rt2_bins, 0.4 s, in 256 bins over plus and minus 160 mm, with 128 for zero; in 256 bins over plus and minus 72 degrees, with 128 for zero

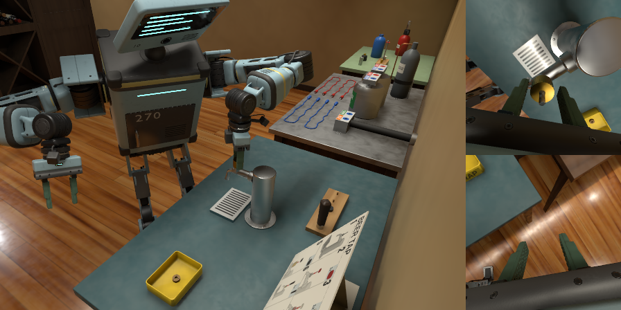R 422 -357 953, 40 -11 -91, 20 -96 21, 50. L 442 169 965, 0 -1 -100, 97 -26 0, 47. Base. Camera 1204 -208 1533, -76 36 -54, 41 91 2

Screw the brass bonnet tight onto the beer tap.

0 128 128 128 128 128 128 138 128 128 128 128 129 143 209 128 128 128
